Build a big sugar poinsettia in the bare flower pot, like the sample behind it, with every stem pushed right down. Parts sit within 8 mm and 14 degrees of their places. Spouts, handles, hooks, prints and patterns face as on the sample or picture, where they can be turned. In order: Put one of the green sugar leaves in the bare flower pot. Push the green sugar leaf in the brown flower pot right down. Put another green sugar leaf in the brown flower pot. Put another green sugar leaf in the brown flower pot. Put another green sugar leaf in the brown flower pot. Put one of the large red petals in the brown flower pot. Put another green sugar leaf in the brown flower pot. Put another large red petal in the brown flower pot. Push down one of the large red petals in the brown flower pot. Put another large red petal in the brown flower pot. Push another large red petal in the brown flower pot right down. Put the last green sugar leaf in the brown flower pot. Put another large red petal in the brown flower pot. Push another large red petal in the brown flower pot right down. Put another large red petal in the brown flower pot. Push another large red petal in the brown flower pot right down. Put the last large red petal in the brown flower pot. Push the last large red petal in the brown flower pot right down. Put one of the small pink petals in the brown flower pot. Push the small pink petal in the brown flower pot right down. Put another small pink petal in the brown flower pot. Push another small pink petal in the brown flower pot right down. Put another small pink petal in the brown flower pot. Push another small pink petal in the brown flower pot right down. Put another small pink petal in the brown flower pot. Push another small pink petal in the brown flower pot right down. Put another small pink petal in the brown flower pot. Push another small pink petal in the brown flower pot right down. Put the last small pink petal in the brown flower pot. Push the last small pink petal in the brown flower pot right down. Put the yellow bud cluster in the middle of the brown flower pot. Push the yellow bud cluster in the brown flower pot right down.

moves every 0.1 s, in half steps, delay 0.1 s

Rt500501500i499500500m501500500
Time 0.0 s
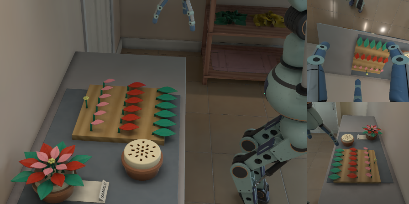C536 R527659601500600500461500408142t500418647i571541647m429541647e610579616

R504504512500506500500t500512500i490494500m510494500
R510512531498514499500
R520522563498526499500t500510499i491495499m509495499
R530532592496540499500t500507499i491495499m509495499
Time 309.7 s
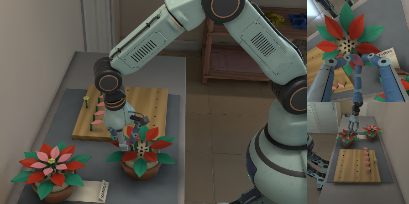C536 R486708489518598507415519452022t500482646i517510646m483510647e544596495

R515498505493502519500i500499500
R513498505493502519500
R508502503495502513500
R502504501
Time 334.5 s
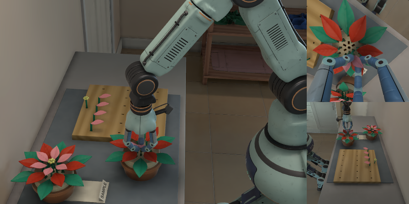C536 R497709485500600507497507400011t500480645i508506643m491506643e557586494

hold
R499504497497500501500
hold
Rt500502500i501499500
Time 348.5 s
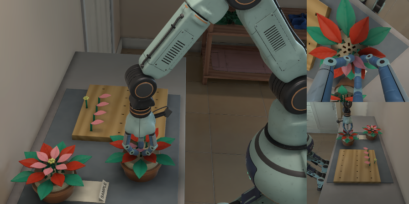C536 R496712485501600505497505400015t500482645i512507645m488507645e554588495

R501498498t500496500i503502500m497502500
R501496498t500494500i505503500m495503500
R501494498t500492501i509505501m491505501
R500494500t500495501
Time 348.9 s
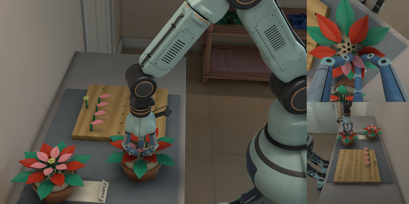C536 R497712484501600504497504400024t500477645i516509645m484510645e555587495

R498488499
R498484499
R500488500
hold
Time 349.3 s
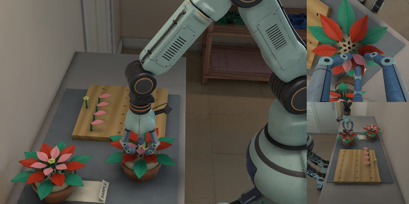C536 R496709484501600503497504400036t500474646i522513646m478513646e556586495

hold
hold
R499480502500504500500
R497462508500512500500
R490470526503538499500
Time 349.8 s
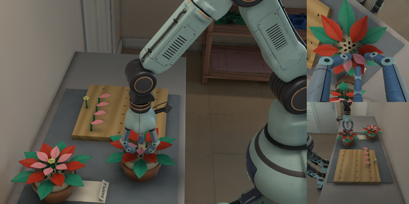C536 R496707484501600503496503400036t500474646i522513646m478513646e558586495

R482488543503564499500
R477502551503578499500
R478506554503582499500
R478508556503584499500
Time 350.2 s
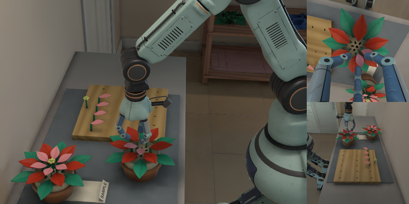C536 R493703492503600504456505410036t500474646i522513646m478513646e557586498

R478508556502584501500
R478508556501582498500
R478506556501582498500
R478508556503584499500
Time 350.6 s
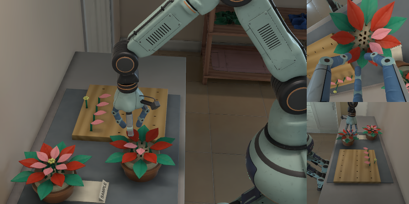C536 R488705504506600502412507453036t500474646i522513646m478513646e552589502

R478508556503584499500
R478508556501584498500
R478508556498584499500
R480508555498582499500
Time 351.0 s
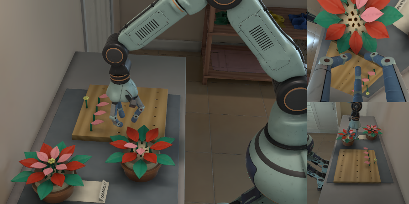C536 R483707516508600499401509515036t500474646i522513646m478513646e547593508

R480508555501582498500
R478508556501584498500
R478508556498584499500
R480508555498582499500
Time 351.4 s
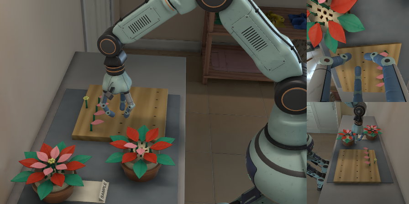C536 R478708528507599493429510570036t500474646i522513646m478513646e543598514

R480510555498582499500
R478510554500582500500
R478508554500584500500
R480508555497584501500
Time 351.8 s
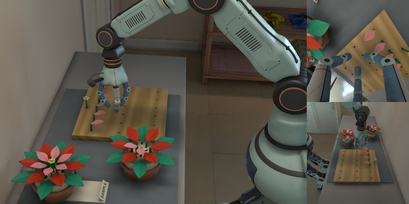C536 R473710539502599489484512598036t500474646i522513646m478513646e540602521

R480508556497584501500
R480510555499582502500
R479510552499582502500
R478508554499584502500
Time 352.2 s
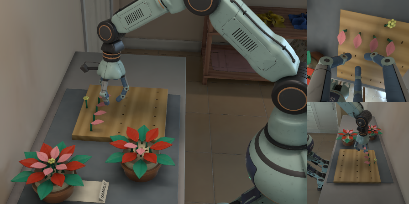C536 R468712551495599488544513589036t500474646i522513646m478513646e539606527

R480508555499584502500
R481508553501582504500
R480510550501580504500
R481508546499574502500
